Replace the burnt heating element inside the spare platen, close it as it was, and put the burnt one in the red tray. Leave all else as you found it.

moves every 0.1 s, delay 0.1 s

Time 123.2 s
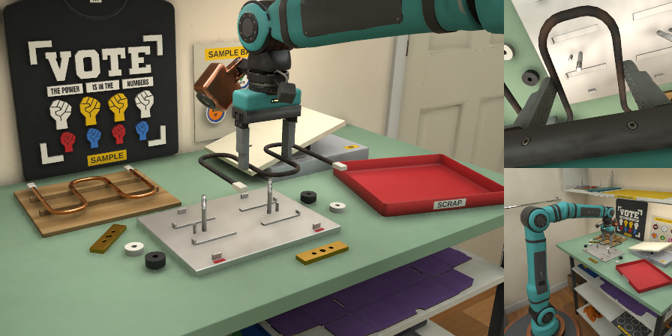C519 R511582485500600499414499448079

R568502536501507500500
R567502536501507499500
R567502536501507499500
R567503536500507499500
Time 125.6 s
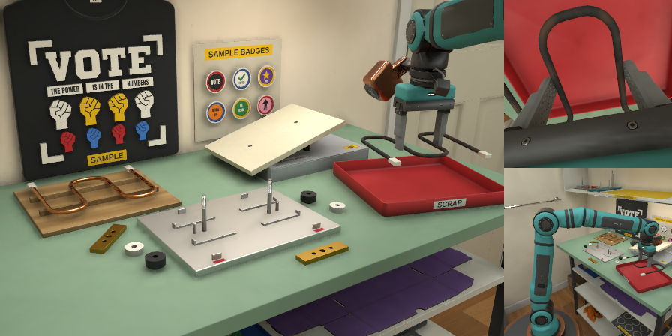C519 R586587527500600500404500473079

hold
R500513499
R500529499
R500544499
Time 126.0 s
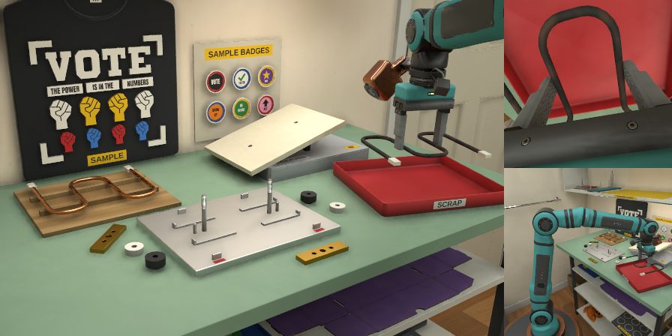C519 R586588527500600500404500473079

R500548499
R500542499
R500534499
R500522499
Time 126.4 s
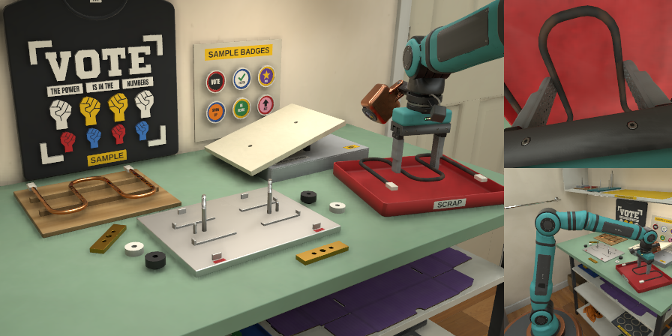C519 R586602527500600500404500473079

R500514498
hold
R500503498500500500517
hold
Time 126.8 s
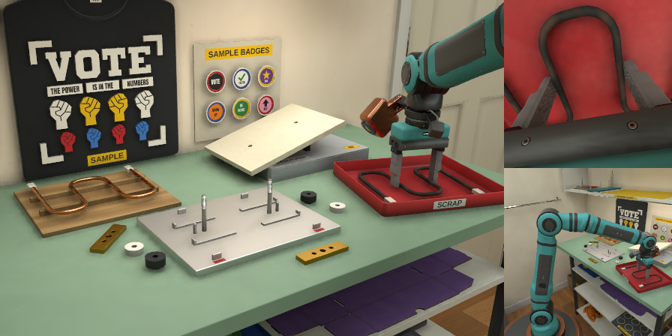C519 R586608527500600500404500473079

hold
hold
hold
hold
R496480499
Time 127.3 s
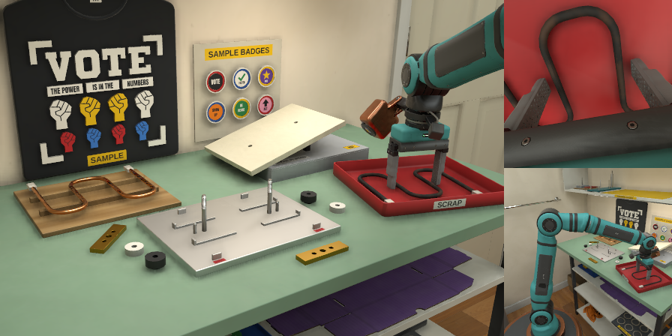C519 R586608527500600500404500473096

R490462498500498500500
R477450496500489500500
R465452494500477500493
R452465492500468500500
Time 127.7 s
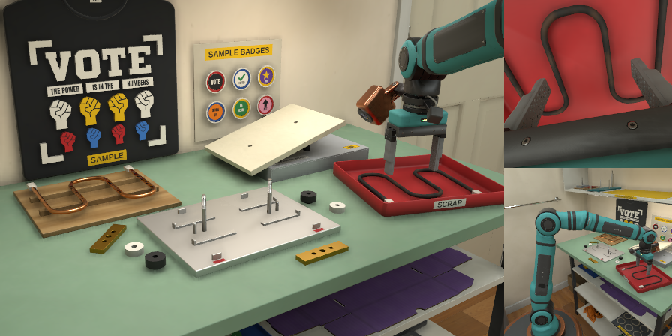C519 R581596526500600500406500465089

R444477491500463500500
R438487490500461500500
R436493489500461500500
R436496489500460500500
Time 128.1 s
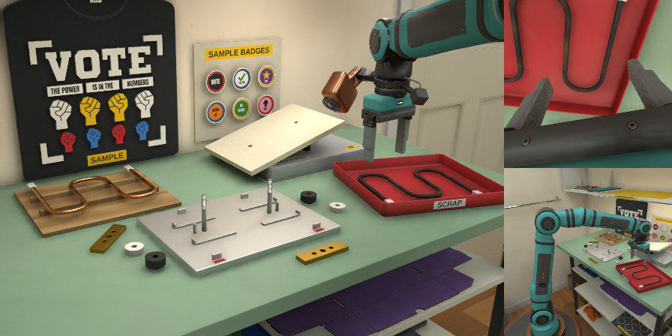C519 R564591524500600500427500431089

R436497489500461501500
R436497489500461501500
R435498489500461501500
R435498490500461500500
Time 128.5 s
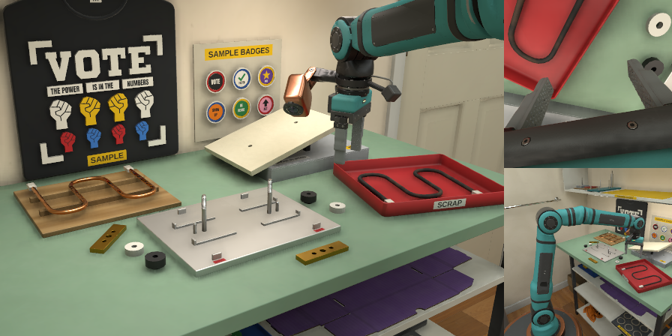C519 R544590521500600500461500408089

R435498490500461500500
R436498490499461500500
R436497489499461501500
R436498489499461501500
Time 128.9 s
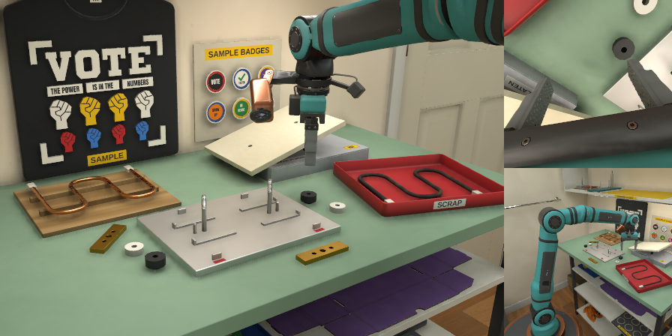C519 R524590518501600500502500400089

R436498490500461501500
R436498490500461501500
R436498490500461500500
R436498490500461500500
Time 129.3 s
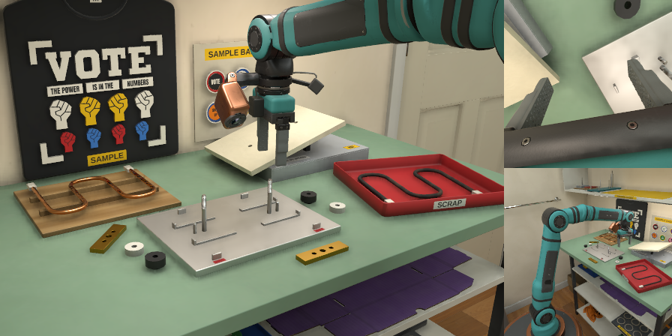C519 R505590515500600500543500410089

R436498489500461500500
R436498489500461501500
R436498490500461501500
R436498490500461501500
